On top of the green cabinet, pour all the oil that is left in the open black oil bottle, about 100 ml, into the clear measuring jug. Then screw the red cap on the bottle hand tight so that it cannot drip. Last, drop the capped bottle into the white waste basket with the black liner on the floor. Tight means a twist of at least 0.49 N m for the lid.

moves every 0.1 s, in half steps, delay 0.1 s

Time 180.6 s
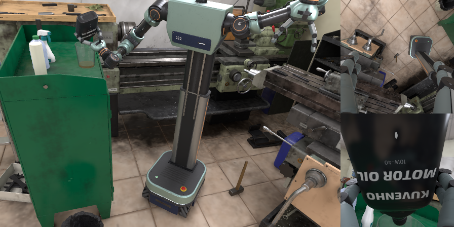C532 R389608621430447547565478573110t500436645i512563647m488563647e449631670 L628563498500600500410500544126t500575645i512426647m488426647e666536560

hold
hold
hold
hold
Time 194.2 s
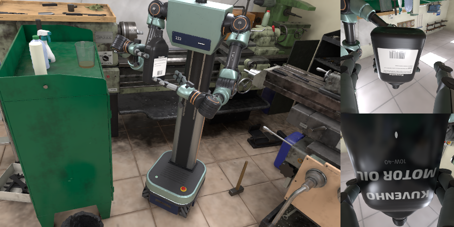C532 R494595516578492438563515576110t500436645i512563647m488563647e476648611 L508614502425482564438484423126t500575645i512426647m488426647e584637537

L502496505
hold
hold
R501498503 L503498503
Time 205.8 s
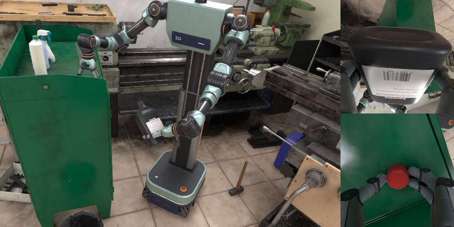C532 R402665568498600495598500480035t500474645i512525646m488525647e432627643 L500683494439558554431494428109t500564645i512439647m488438647e571628531

Rt500501500i500501500m500499500
Rt500511497i500492498m500492498
Rt500522491i500484495m500483494
Rt500530486i500477492m500476491
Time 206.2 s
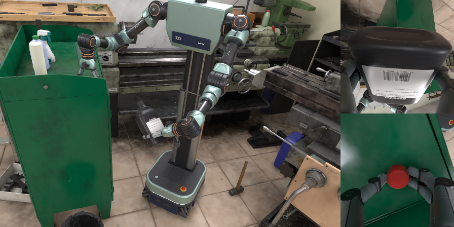C532 R402665568498600495598500480032t500475645i512524646m488525647e432627643 L500683494439558554431494428109t500564645i512439647m488438647e571628531

Rt500528487
Ri500477491m500476491
Rt500527488
hold
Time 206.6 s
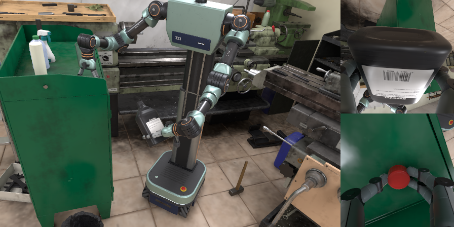C532 R402665568498600495598500480030t500477645i512524646m488524646e432627643 L500683494439558554431494428109t500564645i512439647m488438647e571628531

hold
R502488501
R502474501
R502454501498498499500
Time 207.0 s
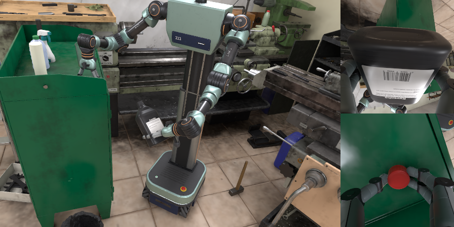C532 R402663568499600495598500481030t500477645i512524646m488524646e432626643 L500683494439558554431494428109t500564645i512439647m488438647e571628531

R504438499496496499500
R508422496492488499500
R514410490485478501500
R530408481477464500500
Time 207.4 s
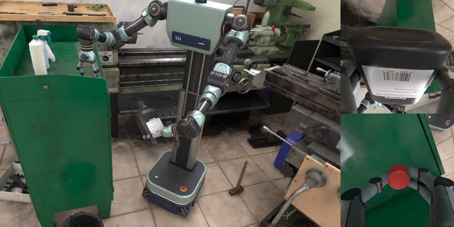C532 R403649567499599490599499487030t500477645i512524646m488524646e425618645 L500683494439558554431494428109t500564645i512439647m488438647e571628531

R550414473470452495500
R571428468467444492500
R586448463467442492500
R593466455466440494500
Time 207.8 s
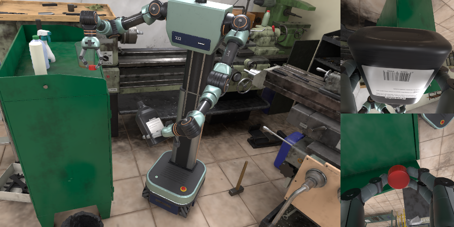C532 R417631559512594468595498530030t500477645i512524646m488524646e420608651 L500683494439558554431494428109t500564645i512439647m488438647e571628531

R596484448464442493500
R593500442464448493500
R592512440466452494500
R591520437466460494500
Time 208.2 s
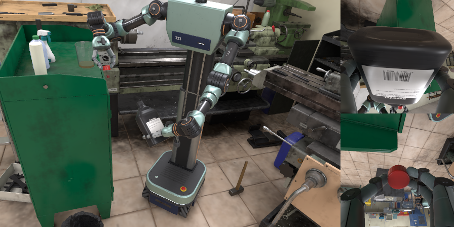C532 R435630548530584455579505562030t500477645i512524646m488524646e427621643 L500683494439558554431494428109t500564645i512439647m488438647e571628531

R592524435468466495500
R592528440472472496500
R593528442474478495500
R594528447479482492500
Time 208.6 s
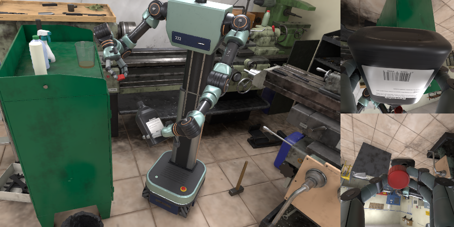C532 R455636534546571446562518577030t500477645i512524646m488524646e447640629 L500683494439558554431494428109t500564645i512439647m488438647e571628531

R590528452484486492500
R576524462488490493500
R557520472491494495500
R536516483 L501496503
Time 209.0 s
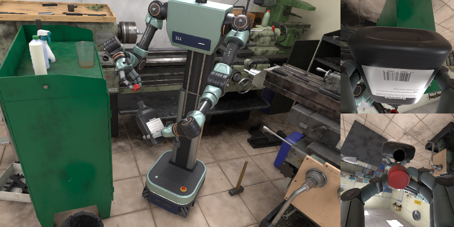C532 R473642524555562444555524580030t500477645i512524646m488524646e468648619 L500683494438557554431494428109t500564645i512439647m488438647e571628531

R518510492498500499500
R507504498
hold
hold
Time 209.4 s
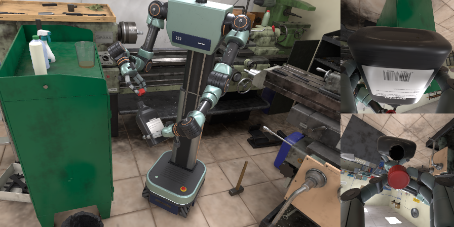C532 R477644522556560443555524580030t500477645i512524646m488524646e472649618 L500683494438558554431494428109t500564645i512439647m488438647e571628531

hold
hold
hold
R499498502
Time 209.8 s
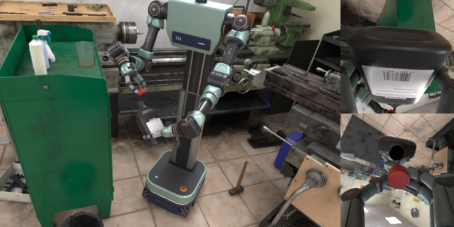C532 R477644522556561443555524580030t500477645i512524646m488524646e472649618 L500683494438557554431494428109t500564645i512439647m488438647e571628531

hold
hold
Lt500466501i500528501
hold
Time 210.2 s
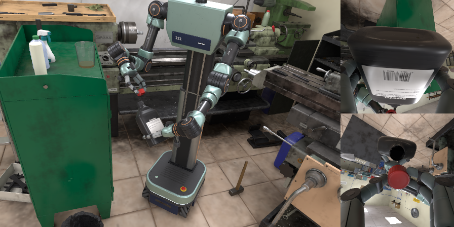C532 R477644522556561443555524580030t500477645i512524646m488524646e472649618 L500683494438558554431494428109t500564645i512439647m488438647e571628531

R499502504
R497508503
R492518504
R486530503498500499500
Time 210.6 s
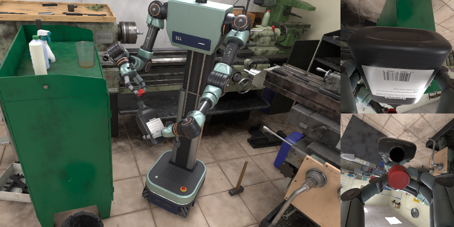C532 R476645522556560443555524580030t500477645i512524646m488524646e471649619 L500683494438557554431494428109t500564646i512439647m488438647e571628531

R484534503
R491530501
R498520499
R503510497500500500500
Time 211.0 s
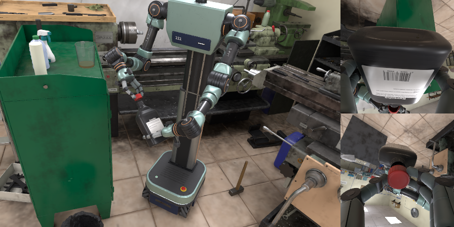C532 R473653521556560443555525580030t500477645i512524646m488524646e470649622 L500683494438558554431494428109t500564646i512439647m488438647e571628531

R505504498
hold
hold
hold
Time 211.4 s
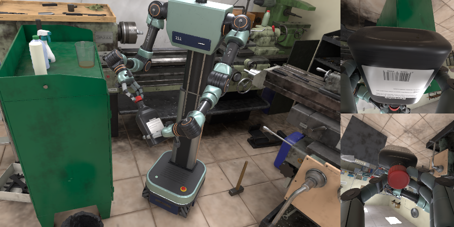C532 R474654521556560443555525580030t500477645i512524646m488524646e471649622 L500683494438557554431494428109t500564646i512439647m488438647e571628531

hold
hold
hold
hold
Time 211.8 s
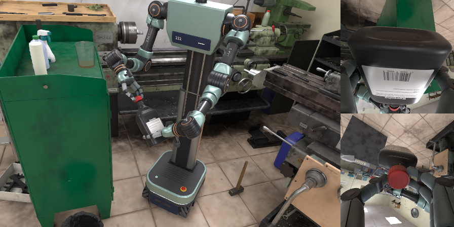C532 R474654521556560443555525580030t500477645i512524646m488524646e471649622 L500683494438558554431494428109t500564646i512439647m488438647e571628531

R504498501
hold
R504500499
R507502498
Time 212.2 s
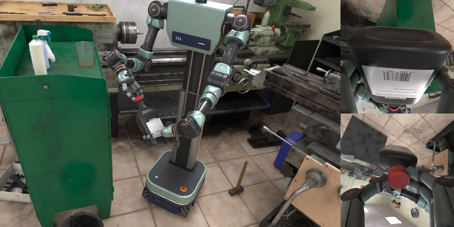C532 R474654521556560443555525580030t500477645i512524646m488524646e471649622 L500683494438558554431494428109t500564646i512439647m488438647e571628531

R508504496
R508506496
R508506495
R508504495
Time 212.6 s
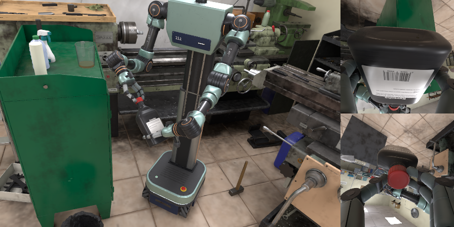C532 R475655519556560443555525580030t500477645i512524646m488524646e474650620 L500683494438558554431494428109t500564646i512439647m488438647e571628531

R506504496
R506506496
R508504496
R508504496
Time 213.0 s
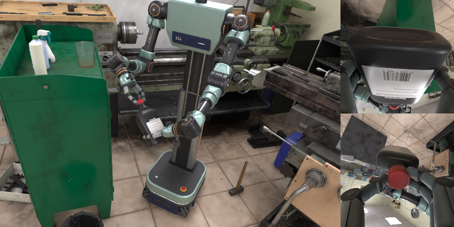C532 R477657518556560443555524580030t500477645i512524646m488524646e476650619 L500683494438557554431494428109t500564646i512439647m488438647e571628531

R505504498
R504502499
hold
hold
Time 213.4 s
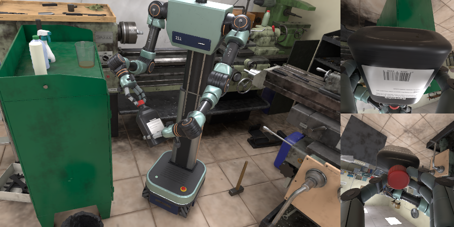C532 R477657517556560443555525580030t500477645i512524646m488524646e476650619 L501684493439558554431494428109t500564646i512439647m488438647e571628531

hold
hold
hold
hold
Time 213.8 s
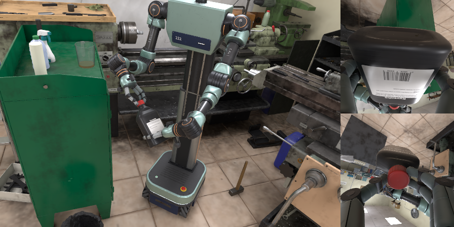C532 R477657517556560443555525580030t500477645i512524646m488524646e476650619 L501684493439558554431494428109t500564646i512439647m488438647e571628531

R502500501505506493500
R502500501522524476500
R502500501537540462500
R503500503544546456500
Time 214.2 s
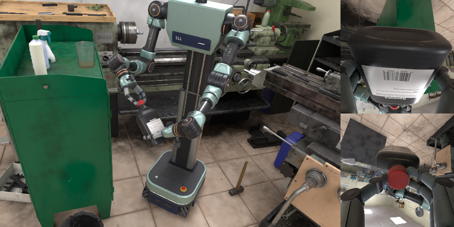C532 R477657517557559443566509575030t500477645i512524646m488524646e476650619 L501684493439558554431494428109t500564645i512439647m488438647e571628531

R503498503544548454500
R502500501544548454500
R502500501545548452500
R502500501544546454500
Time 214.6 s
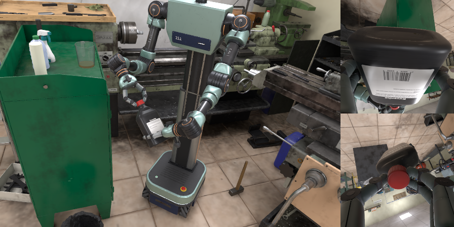C532 R477657517556559443583458538030t500477645i512524646m488524646e476650619 L501684494439558554431494428109t500564645i512439647m488438647e571628531

R501500503544546454500
R504498501544548454500
R504498501544546454500
R504498501545546452500
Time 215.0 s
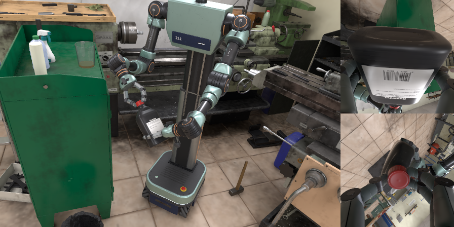C532 R477657517556560443571430496030t500477645i512524646m488524646e476650619 L500683494438558554431495427109t500564645i512439647m488438647e571628531

R502498501544546454500
R502498501544548454500
R502498501542548454500
R502498501543548452500
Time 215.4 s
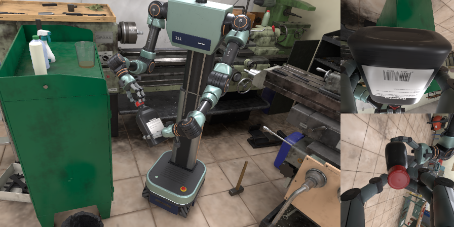C532 R477657517556560443535421450030t500477645i512524646m488524646e476650619 L500683493438558554432495427109t500564645i512439647m488438647e571628531

R502498501542546454500
R502498501544546454500
R502498501544546454500
R502498501542546454500
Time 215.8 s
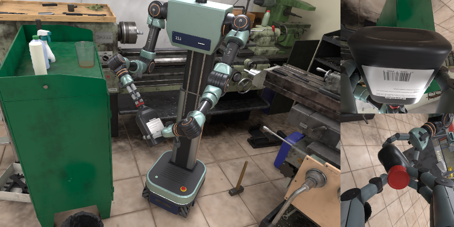C532 R477657518556560443487439422030t500477645i512524646m488524646e476650618 L500683493438558554432495427109t500564645i512439647m488438647e571628531

R502498501542548454500
R501498503544546456500
R502498501544548454500
R502498501544548454500
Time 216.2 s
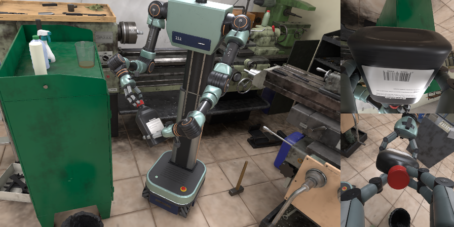C532 R477657518556560443443478421030t500477645i512523646m488524646e476650619 L500683494438557554432495427109t500564645i512439647m488438647e571628531

R502498501542546454500
R502498501542546454500
R502500501538540461500
R502498501533534467500
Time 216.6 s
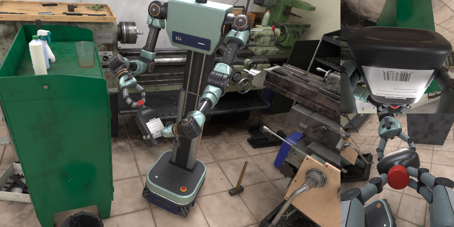C532 R477657517556560443419529450030t500477645i512523646m488524646e476650619 L500683494438558554432495427109t500564645i512439647m488438647e571628531

R502498501531532469500
R504498501531534469500
R503498503531534467500
R502498501529532466500
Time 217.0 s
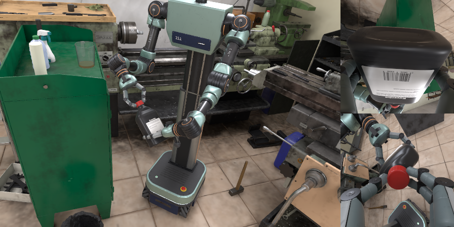C532 R477657517556560443419553477030t500477645i512523646m488524646e477650619 L500683494438558554432495427109t500564645i512439647m488438647e571628531

R502500501529532468500
R502498501531532469500
R502498501531534467500
R502498501529532468500
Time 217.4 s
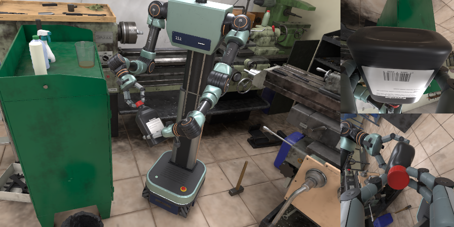C532 R477657517556560443435574514029t500477645i512523645m488524646e476650618 L500683494439558555431496428109t500564646i512439647m488438647e571627531

R503500503522526474500
R501498503494494506500 L501496503500500500500
Rt500527489m500475491 L501496503
hold
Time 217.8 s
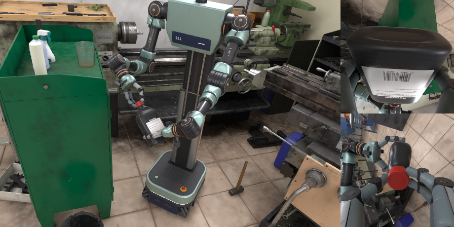C532 R477657517556560443437575517029t500477645i512523645m488524646e476650619 L500683494440558556430497428109t500564646i512438647m488438647e570626530

hold
hold
hold
hold
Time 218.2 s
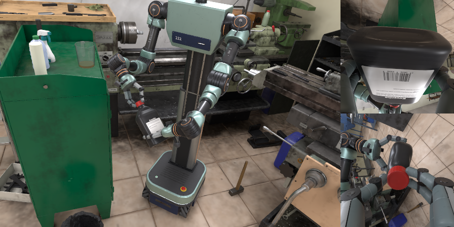C532 R477657517556560443437576517030t500476645i512522645m488524646e476650619 L500683494440558555431496428109t500564646i512438647m488438647e570627530

hold
hold
hold
Lt500468502i500526502m500527502
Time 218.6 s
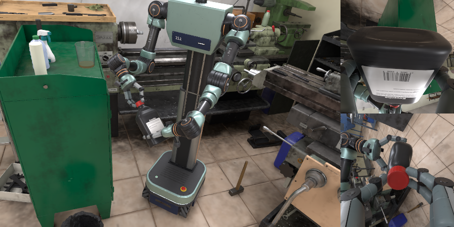C532 R477657517556560443437576517030t500476645i512522645m488524646e476650619 L500683494440558555431496428109t500564646i512438647m488438647e571627530

Lt500484502i500512502m500513502
Lt500501500i500499500m500499500
Lt500502500i500499500m500499500
Lt500503500i500498500m500498500
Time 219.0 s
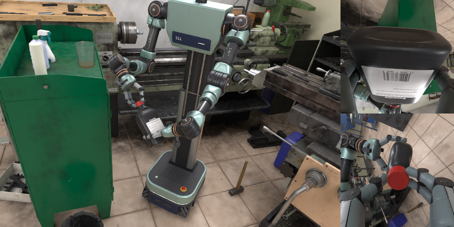C532 R477657517556560443437576517030t500476645i512522645m488524646e476650619 L500683494440558555431496428112t500566645i512437647m488436647e571627530

Lt500503500i500497500m500497500
Lt500508500i500492500m500491500
Li500491500
hold
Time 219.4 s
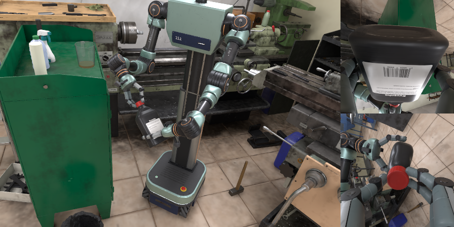C532 R477658517556560443437576518030t500476645i512522645m488524646e477650618 L500683494439557555431496428125t500572645i512431647m488429647e571627530

hold
hold
L506494500
L510490495
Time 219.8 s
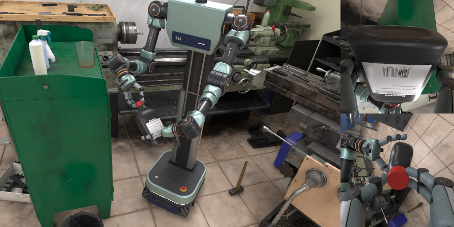C532 R477658517556560443437576518030t500476645i512522645m488524646e477650618 L500683494439557555431496428126t500575645i512426646m488426646e571627530

L520480486
L530470477
L536466472
L537464473
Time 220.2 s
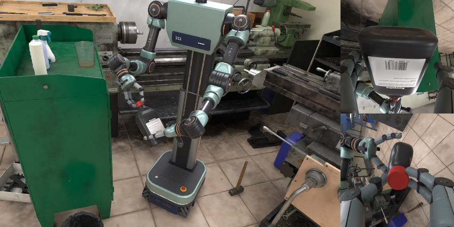C532 R477657517556560443437576518030t500476645i512522645m488523646e477650618 L505679489439558555431496428126t500575645i512426646m488426646e574625527

R496500499499500502500 L531470479
R490504492499500508500 L522478487
R477510481499498519500 L511486493
R462516469502494530500
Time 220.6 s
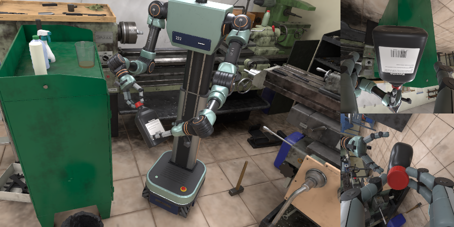C532 R475659516553563443433572518030t500476645i512522645m488523646e476649615 L511674485439558555431496428126t500575645i512426646m488426646e576624525

R445520457503492539500
R431524449506490549500
R423522449509488552500
R419520454511486553500
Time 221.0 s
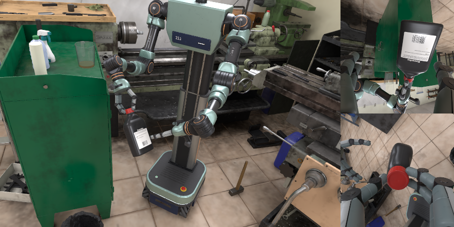C532 R460665504532581450411543513030t500476645i512522645m488523646e475644601 L511673484439558555431496428126t500575645i512426646m488426646e576624525

R416520457512484553500t500528488i500479493m500477492
R414518462514484550500
R412518466516484549500
R412520468520482550500
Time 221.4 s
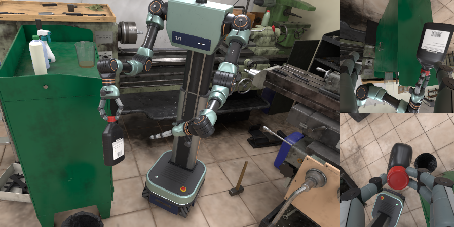C532 R440671495504593462400506504030t500476645i512522646m488524646e471634588 L511673484439558555431496428126t500575645i512426646m488426646e576624525

R418520473523480549500
R425518477523478547500
R438516482524476545500
R451512482526474546500
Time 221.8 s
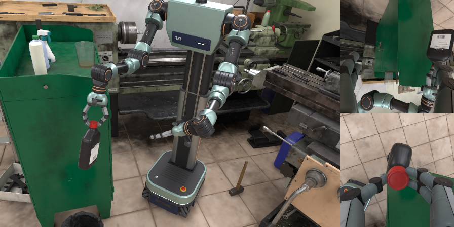C532 R425675489480595476404477488030t500476645i512522646m488524646e468622576 L511673484439558555431496428126t500575645i512426646m488426646e576624525

R469506487524474540500
R481500489519476535500
R492500493515480524500
R497496497509486516500
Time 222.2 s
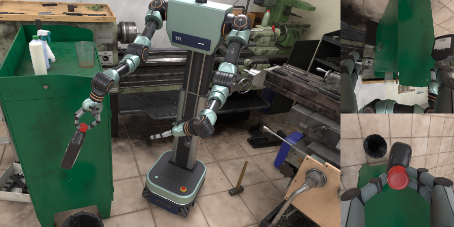C532 R418677486458590486417456465030t500476645i512522646m488524646e469611568 L511673484439558555431496428126t500575645i512426646m488426646e576624525

R501496503505492510500
R502496505
hold
hold
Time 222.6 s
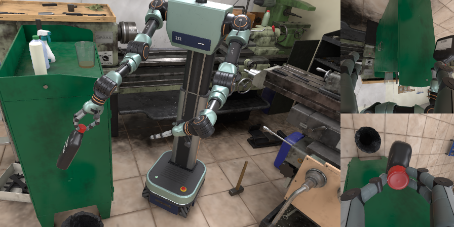C532 R417677485454588487422453459030t500476645i512522646m488524646e470610567 L511673484439557555431496428126t500575645i512426646m488426646e576624525

hold
hold
R501494509 L500498506
hold
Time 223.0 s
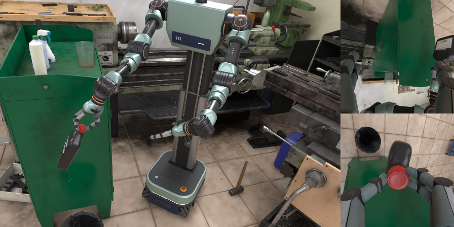C532 R417677485454588487422453459030t500476645i512522646m488524646e470611568 L511673484439557555431496428126t500575645i512426646m488426646e576624525

hold
L502496505
hold
R502494507499500502500
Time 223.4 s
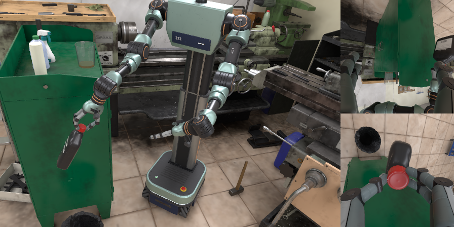C532 R417677485454588487422453459030t500476645i512522646m488524646e470611568 L511674485439557555431496428126t500575645i512426646m488426646e576624525

hold
hold
hold
hold
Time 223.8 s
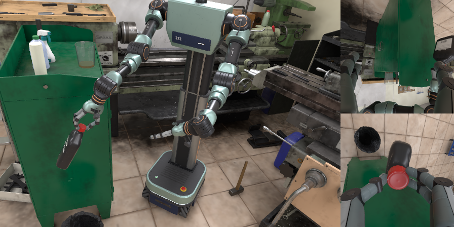C532 R417677486453587487422452459030t500476645i512522646m488524646e470612568 L511673485439557555431496428126t500575645i512426646m488426646e576624525

hold
hold
hold
hold
